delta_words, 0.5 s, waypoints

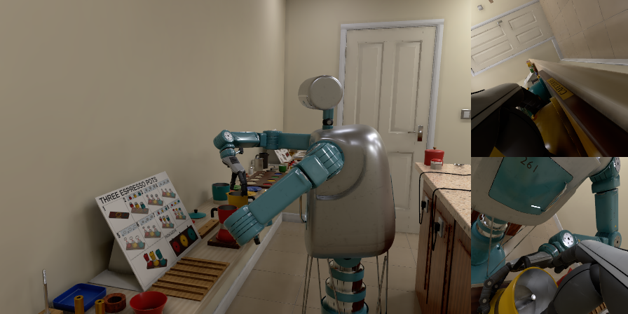R 11 375 1522, 0 100 -1, 45 -1 -90, 96, tips 15 -9 124, 23 101 126, 6 103 125. L 14 507 1515, -76 34 56, -59 0 -81, 76, tips 15 -3 125, 23 -97 127, 6 -92 126. Base. Camera 551, 0 16 99, 100 0 0

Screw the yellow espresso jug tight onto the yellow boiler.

R left 1 down 24 tipaway 1 ccw 8 close 31t501515501i501489499m500489500 L down 1 away 1 tipaway 0 close 15t502458493i499512502m501522497 B500500500
